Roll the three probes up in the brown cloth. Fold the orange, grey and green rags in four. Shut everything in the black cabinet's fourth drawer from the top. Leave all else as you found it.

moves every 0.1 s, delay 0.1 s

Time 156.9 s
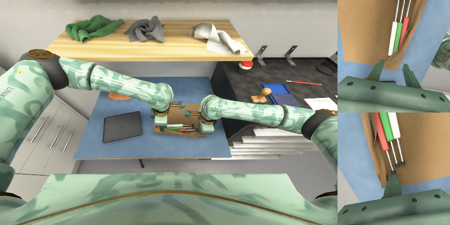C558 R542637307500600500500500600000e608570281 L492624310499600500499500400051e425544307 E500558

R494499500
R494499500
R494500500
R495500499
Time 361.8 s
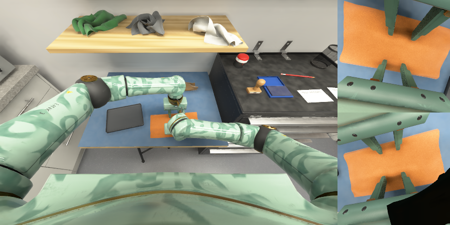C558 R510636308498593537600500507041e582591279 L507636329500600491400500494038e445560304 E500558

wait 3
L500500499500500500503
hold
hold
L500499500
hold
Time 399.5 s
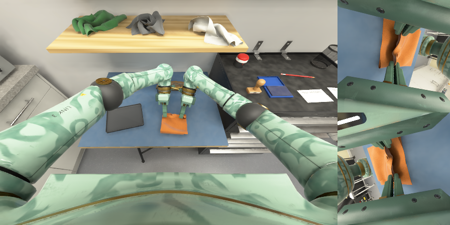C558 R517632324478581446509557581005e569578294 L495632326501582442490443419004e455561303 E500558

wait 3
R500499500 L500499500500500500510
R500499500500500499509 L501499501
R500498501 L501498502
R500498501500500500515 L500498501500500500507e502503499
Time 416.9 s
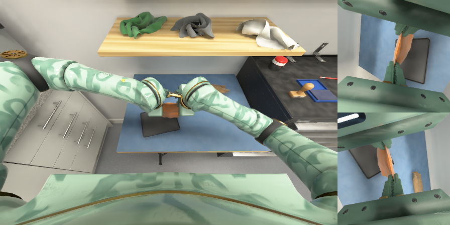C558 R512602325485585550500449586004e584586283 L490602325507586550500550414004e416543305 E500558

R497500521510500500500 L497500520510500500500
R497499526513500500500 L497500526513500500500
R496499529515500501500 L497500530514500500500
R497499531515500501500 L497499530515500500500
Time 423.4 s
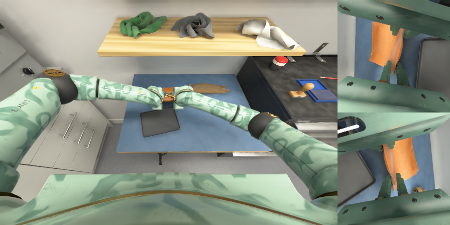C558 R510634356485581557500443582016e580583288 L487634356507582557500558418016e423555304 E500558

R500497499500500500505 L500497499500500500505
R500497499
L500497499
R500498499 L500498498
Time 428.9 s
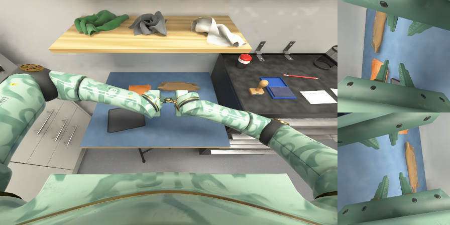C558 R510617340484575564500435576029e587586283 L487618340507577563499564423029e415551303 E500558

R500481499e496487491 L500480499e497494491
R500476500e496483493 L500476500e497490490
R500473500e496481494 L500473500e497488491
R500475499e497481495 L500476499e498487492
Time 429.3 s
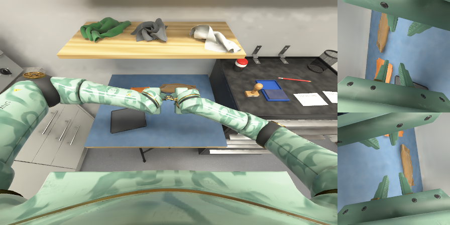C558 R510616342484575564500435576029e585589282 L487616342507577563499564423029e414556302 E500558

R500478499e498481495 L500479499e499486493
R500480500501500500500e498481495 L500480500501500500500e499486493
R500479500e498480495 L500479500e499485493
R500478499e498480496 L500478500e500484494
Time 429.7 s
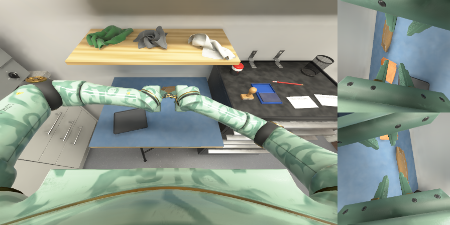C558 R510616345484575564500435576029e584589282 L487616344507577564499564423029e413559302 E500558

R500479499e498480496 L500479499e500484494
R500479500e498480496 L500479499e500485494
R500478500e498480496 L500478500e500485494
R500478500e498480497 L500478500e500484494
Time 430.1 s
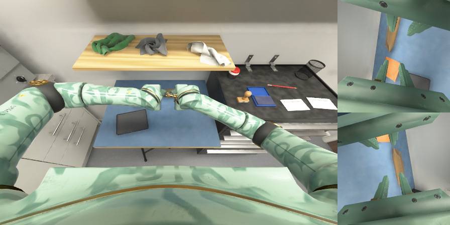C558 R510616347485575564500435576029e583590282 L487616346507577564499564423029e413562301 E500558

R499481499e498480497 L500480500e500485495
R500481499e498481496 L500481500e500485495
R500479500e498481496 L500479500e500485495
R500478500e498481497 L501478499e500486494
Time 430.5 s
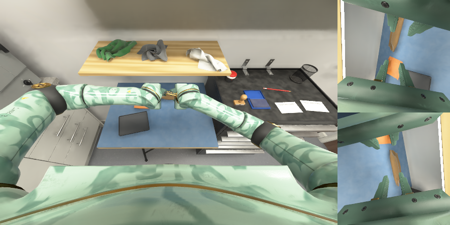C558 R510616348485575564500435576029e583590283 L487616348507577564500564423029e413564300 E500558

R500479500e498481497 L500479499e500487494
R500481499e498482496 L500481499e500487494
R500481499499500500500e497482496 L500481500e500488494
R500482500e497482495 L500483500e501490493
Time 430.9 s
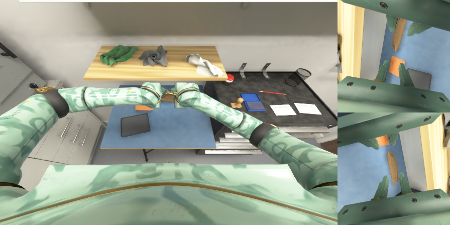C558 R510616349485575564500435576029e582591282 L487616349507577564499564423029e413567299 E500558

R500487500e498485495 L500488499e501494492
R500493499e498494495 L500493499e501501493
R500498499 Le501504496
hold
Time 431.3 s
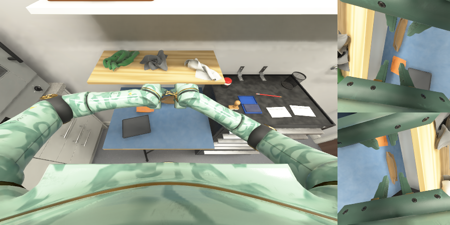C558 R510618350485576563500436577029e580592281 L487618350507577564499564423029e413571297 E500558

L500499501500500500500
L500499500
hold
R500496499501499499503 L498496499500501501500
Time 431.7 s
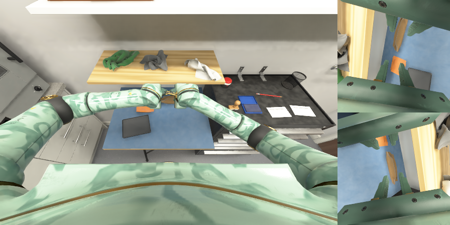C558 R510618350485576564500436577029e580592281 L487618350507577564499564423029e413571296 E500558

R501492499502497496500 L495492500501504504500
R501487498503495493500 L491486500501507507503
R501482498504492490500 L487481499502510510500
R501479497504491489500 L484477500503511513500
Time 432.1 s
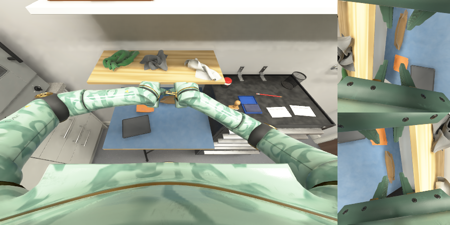C558 R511614349486575565491433574032e580591282 L484614350506576564489564424032e411569297 E500558

R501480498504491488500 L484478500503512513500
R501480498505491488500 L485479500502512513500
R501480499505490488500 L485479500502512513500
R501482499505490488503 L485481500503512513503
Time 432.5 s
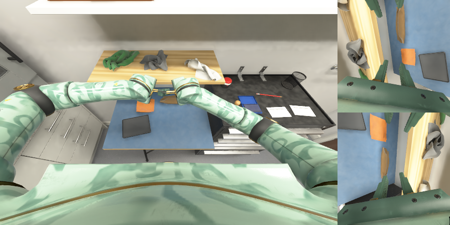C558 R511606349490572568469432567032e581588285 L477605350504575566464563431032e406562298 E500558

R501483500505491488500 L485482500503512514500
R500484500505491488500 L486483500503511513500
R500485500504491488500 L486484500502511513500
R501486500504490488500 L486486501502512513500
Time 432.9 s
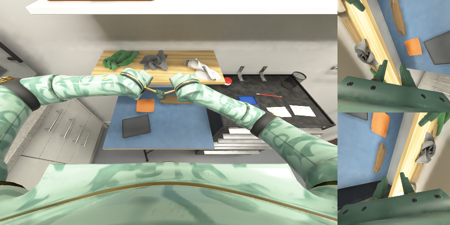C558 R511599349493569572448435556035e581584289 L471598350501572569441556442035e401555298 E500558

R500488500504490489500 L487487501502512513500
R500488501504489489500 L486488501502512513500
R500488501504489490500 L485488502502512513500
R500489502504489490500 L484489504501512513500
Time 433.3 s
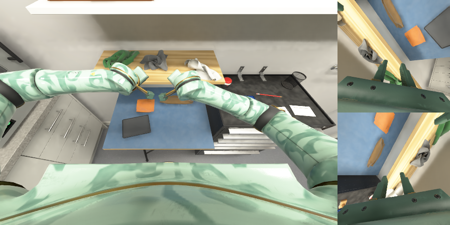C558 R511593349492566575430443543035e582579292 L465592350500570571422544456035e396549296 E500558

R499490502503488490500 L484489505501512513500
R499491503503488490500 L485490506501512513500
R499491503503488490500 L485490507501512513500
R499491504503488490500 L486491509501512513500
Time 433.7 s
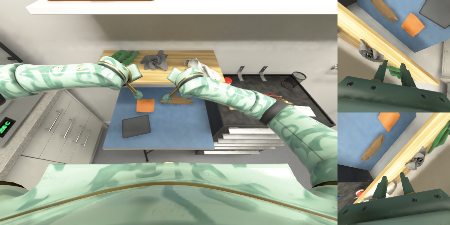C558 R511590350489564576416453527035e585574295 L459588353499569572408528472035e391544293 E500558

R499492504503489490500 L488492510501512513500
R499494505503489490500 L490493511501513513500
R499494506503488490500 L493495511501513513500
R499495507503488489500 L495497513501511511500
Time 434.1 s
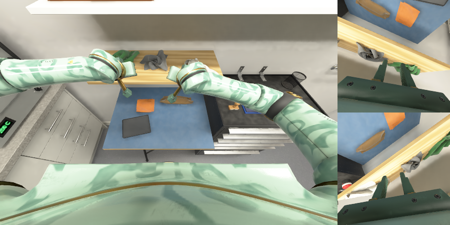C558 R511587352485562577407465510035e587569297 L454585357500568573401510491035e387541291 E500558

R498496508504488489500 L498498515501507507500
R497496511504487489500 L500501520500504504500
R496497515503486489500 L501503527
R495497519503486489500 L502505534499500500500
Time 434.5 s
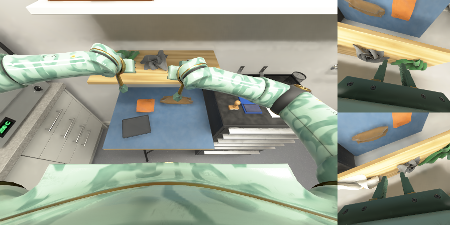C558 R509585357481561577402481491035e589564299 L453585365500568574400500500035e388540292 E500558

R494498522503486489500 L502507538498500500500
R494498521503488491500 L502507536
R495498517502491493500 L503506530499500499500
R497499510501494495500 L502503518
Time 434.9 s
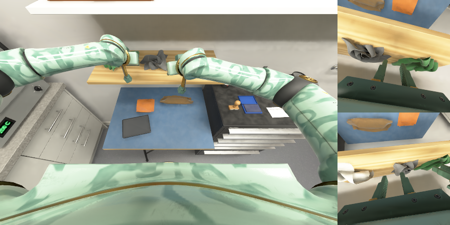C558 R507584366476561575404497473035e588558302 L454588380500570572400499500035e396541297 E500558

L501500507
hold
hold
hold
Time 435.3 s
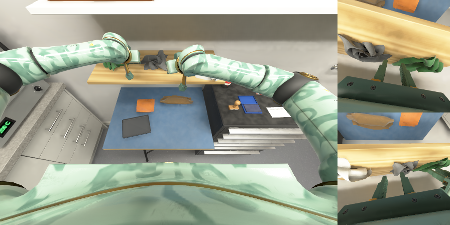C558 R507584368476562575405500469035e588556303 L454588384500570572400500500035e398541300 E500558

L500500500
R500499500
L501500500
hold
hold
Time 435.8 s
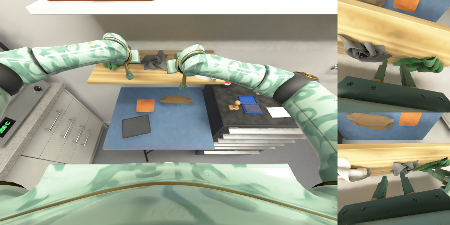C558 R507584368476562575405500469035e588556303 L454589384500570572400500500035e399541300 E500558

hold
L501501504500499500500
L502502509499498500500
L503503515498498500500
L504503519497498499500
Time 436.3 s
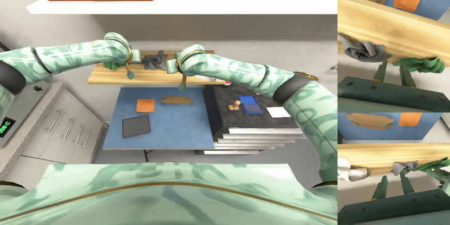C558 R507584368476562575405500469035e588556303 L455589386499570571400500499035e401542301 E500558

L504505520497497499500
L503506520498497499500
L503508519498497499500
L502508519497497499500
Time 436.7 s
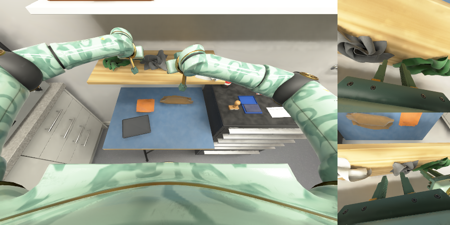C558 R507584368476562575405500469035e587556303 L456592395498573568400501495035e409542305 E500558

L503509520
L503509521499498500500
L503511519
L502512515
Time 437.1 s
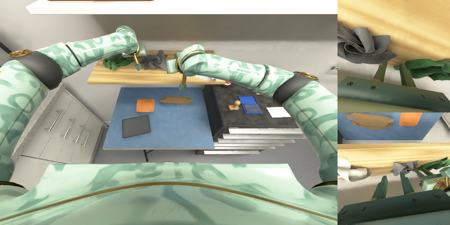C558 R507584368476562575405500469035e588556303 L457596403496576565400502491035e420544308 E500558

L501512509
L500510503
L500506500
L499502499
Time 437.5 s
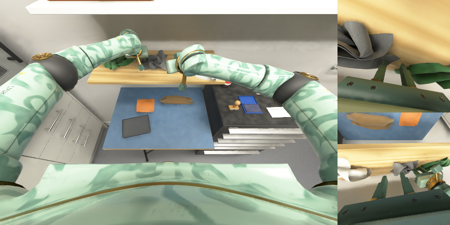C558 R507584368476562575405500469035e587556303 L458600408496576565400502491035e426547309 E500558

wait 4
L500499499
hold
hold
hold
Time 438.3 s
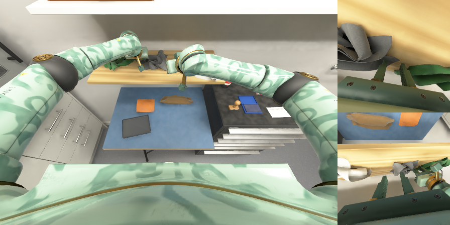C558 R507584368476562575405500469035e588556303 L458601408495575566400502491035e426547309 E500558

hold
L500500499
L500502499
hold
L500502500
L500502500
L500503499
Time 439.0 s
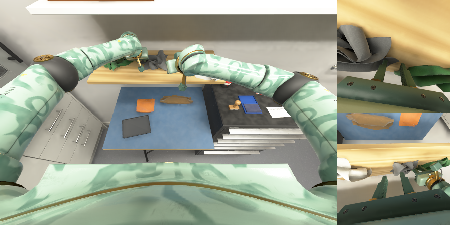C558 R507584368476562575405500469035e588556303 L458602408495575566400502491035e426548309 E500558

L500502499
L500503499
hold
hold
hold
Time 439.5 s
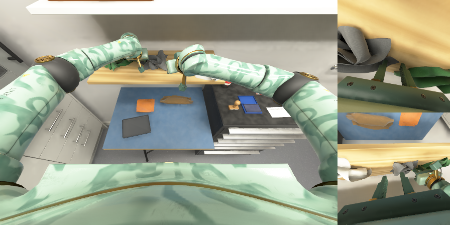C558 R507584368476562575405500469035e588556303 L458603408496575566400502491035e426548309 E500558

R500500500 L500502499
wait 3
L501502499499501500494
L502502500
L502502500499500501496
L503502500499500501500
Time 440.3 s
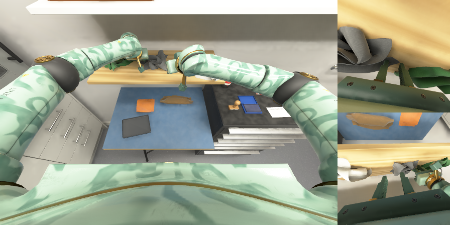C558 R507584368476562575405500469035e588556303 L458602408496575566400503492028e427548309 E500558

L503503500499500500496
hold
L502502499499500500496
L503503499
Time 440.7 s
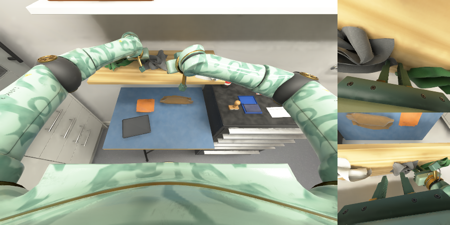C558 R507584368476562575405500469035e588556303 L459602408496576565400502491021e428548310 E500558

L503503500500501500496
L503502499
L503502499499500500494
L503503500499500500494
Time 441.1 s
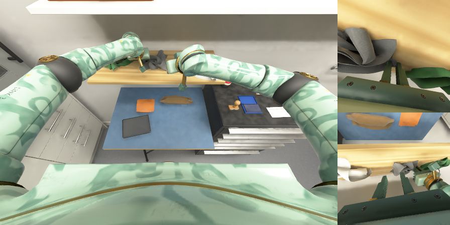C558 R507584368476562575405500469035e588556303 L460602408497575566400503492013e428548310 E500558

L503503500500500500495
hold
hold
hold
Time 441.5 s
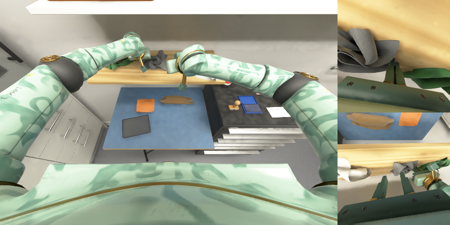C558 R507584368476562575405500469035e588556303 L461602408497575566400503492002e429548310 E500558

L500502499
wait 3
L501503500
hold
hold
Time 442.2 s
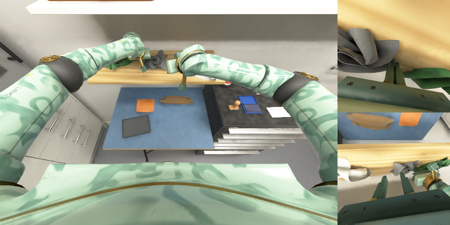C558 R507584368476562575405500469035e588556303 L461602408497575566400503492002e429548310 E500558

hold
R501500500499502503500 L500501499499501500500
R502500500498505506500 L500500499500502499500
R503500499496508510500 L500498499501502498500
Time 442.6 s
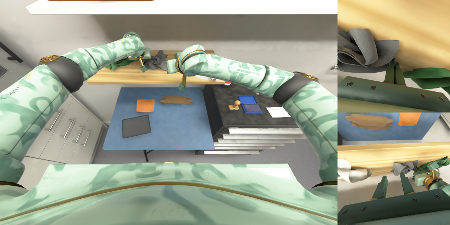C558 R507584368475562575404497471035e588557303 L461602408497576565400503493002e429548310 E500558

R503500498495510512500 L499496499501503498500
R503500498494511513500 L499494499501503498500
R503500499494511513500 L499494498502503498500
R503501499495511513500 L498494498502503498500
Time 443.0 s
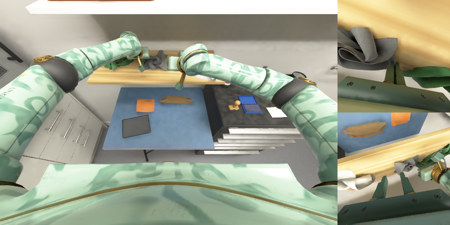C558 R508584367475563573403478486035e588559301 L461601408502574567400506496002e426548309 E500558

R502500498495511513500 L499494498502504497500
R502499498495511513500 L499494499502504497500
R501500499494511513500 L499495498502503497500
R501500500494511514500 L499496498501502497500
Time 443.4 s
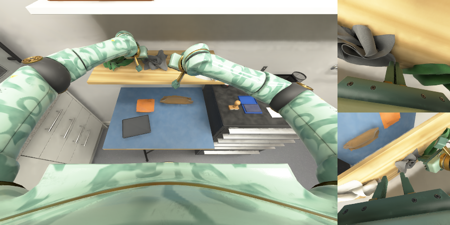C558 R509585367475564573409459504035e589562300 L460599407508572569400510502002e421548308 E500558

R500501499494511513500 L499496498501502496500
R500500499494511513500 L498495498501502494500
R499500499494512513500 L498495497500502493500
R499500499494512513500 L498495497500501493500
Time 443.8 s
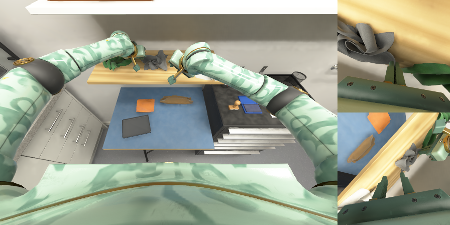C558 R509585367474565571421443523035e588565299 L460597407515570569401517505002e416548307 E500558

R499500499494511512500 L498496497500501493500
R499501500493511512500 L498496496500501493500
R499500500493511512500 L498495496500501493500
R498500499494511513500 L498496496500501493500
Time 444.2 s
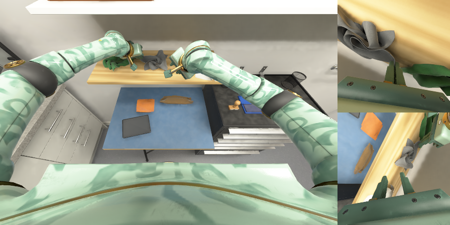C558 R509585367473567569438433541035e586568298 L459595405523569569404526506002e412549305 E500558

R498500499494511513500 L499496496500501493500
R499500499494511512500 L499496497500501494500
R499500500494512512500 L498496497500501494500
R498501500493512512500 L499497497500501494500
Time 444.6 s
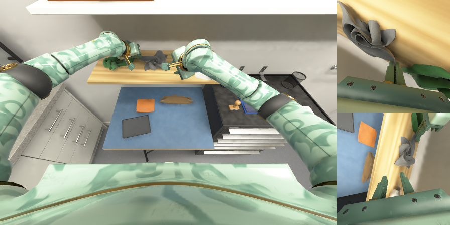C558 R508585366472568568460428556035e584571298 L458594404530566569407535507002e408550303 E500558

R498500500493512513500 L498497497499500494500
R498500500494512512500 L498497496498500495500
R498500500494512512500 L499497496498500495500
R497500500493512512500 L499497497498501495500
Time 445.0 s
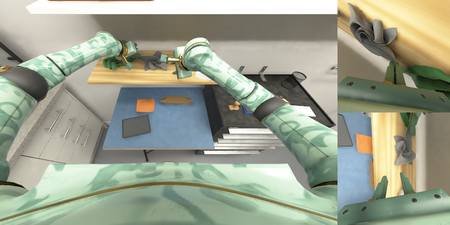C558 R507586367472569566485428568035e581573297 L457592403536565567410543507002e406550302 E500558

R497500500493512512500 L499498497499501495500
R496501501494512512500 L499498497499500495500
R496501501494512512500 L499498496498500495500
R496500501494512512500 L499497496498500496500
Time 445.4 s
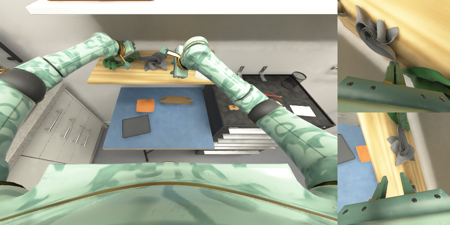C558 R506586367470570565510435575035e578576296 L457592402541563566413550506002e404551301 E500558

R497500501494512512500 L500497497498500496500
R497500500495509509500 L500498498499501496500
R498500500496507507500 L500499498499501497500
hold
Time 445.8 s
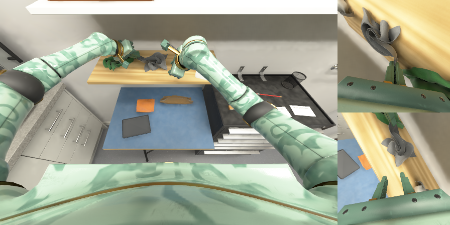C558 R504587368470571564531444577035e575578296 L457591401545562564416555506002e403551300 E500558

hold
hold
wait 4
B501501500
hold
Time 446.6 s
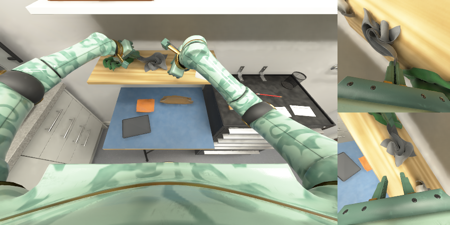C558 R504586368469571563534446577035e574578295 L457591401546562564417555505002e403552300 E500558

R499500500 L499500500 B502502500
B502503500
B503503500
B503503501
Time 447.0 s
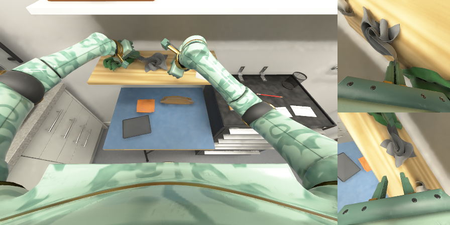C558 R504587368469571564534446577035e574578295 L457591401546562564417555505002e403552300 E500558

B503503501
B503504500
B503504500
B503504500
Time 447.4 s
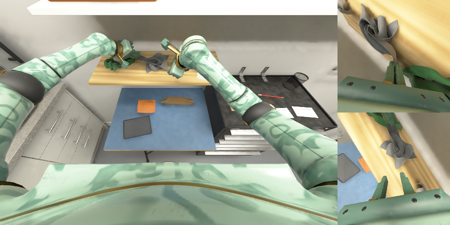C558 R504587368469571564534446577035e574578295 L457591401546562564417555505002e403552300 E500558

B503504501
B504504501
B504504500
B503504500
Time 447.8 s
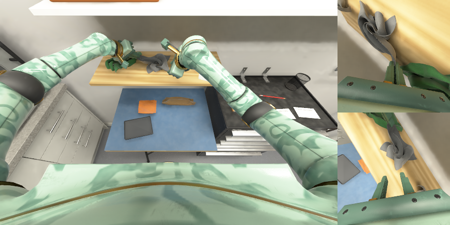C558 R504587368469571564534446577035e574578296 L457591401546562564417555505002e403552300 E500558

B503504500
B503504500
B503504501
B503504501
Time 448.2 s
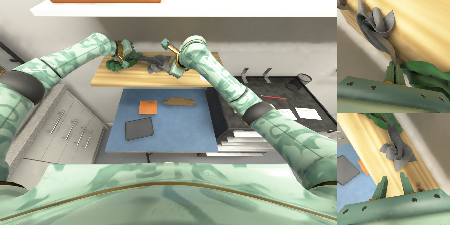C558 R504587368469571564534446577035e574578296 L457591401546562564417555505002e403552300 E500558

B503503500
B502502500
B502502500
B502502500
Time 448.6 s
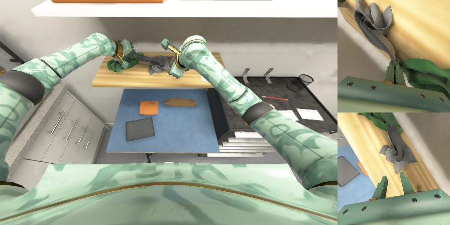C558 R504587368469571563534446577035e574578295 L457591401546562564417555505002e403552300 E500558

hold
B500501500
hold
hold
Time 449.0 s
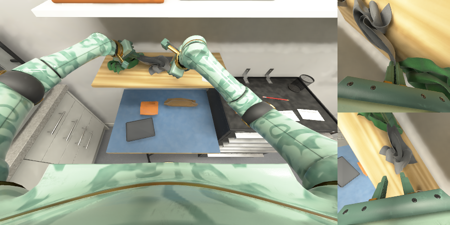C558 R504587368469571563534446577035e574578295 L457591401546562564417555505002e403552300 E500558

hold
hold
R498500500498503503500
R496500500497506505500
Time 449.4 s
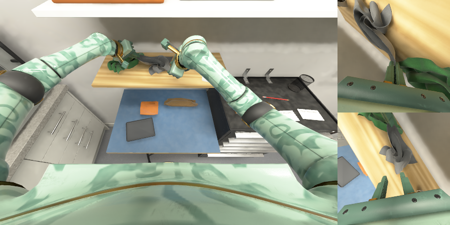C558 R504587368469571564534446577035e574578295 L457591401546562564417555505002e403552300 E500558

R493500502495509508500
R490500504493511511500
R486501506492512513500
R485502507492513512500
